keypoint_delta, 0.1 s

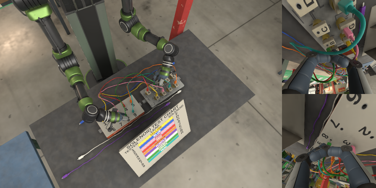R -88 1066 286, 42 87 25, -88 34 32, 0, tips 0 -14 146, 12 -21 98, -12 6 142. L 108 1059 504, -38 88 -27, 13 -24 -96, 0, tips 0 14 146, 12 22 98, -12 -7 143. Base. Camera 1979, 1 93 38, 100 -1 0

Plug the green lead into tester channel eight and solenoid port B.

R499509501501499499502499499t500512495i500500500m500484491 L500508499500501503499500503t500487495i500500499m500517490 B500500500
